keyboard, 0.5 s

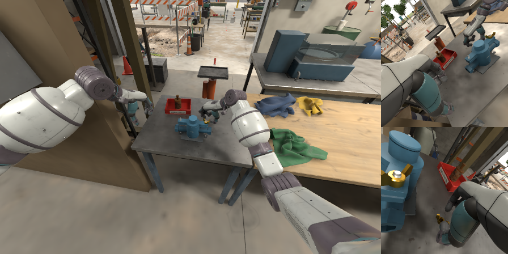R 113 602 661, -5 100 5, -77 -7 63, 17, tips 24 31 133, 26 83 135, 9 54 92. L -229 430 497, 0 100 0, -42 0 -91, 61, tips 21 -17 153, 33 -99 155, 9 -99 155. Base. Head -12 45. Camera 624, 0 71 70, 100 0 0

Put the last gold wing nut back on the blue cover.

R> f12 s1 q1 x1 index 0 1 0 middle 0 0 1 L> x1
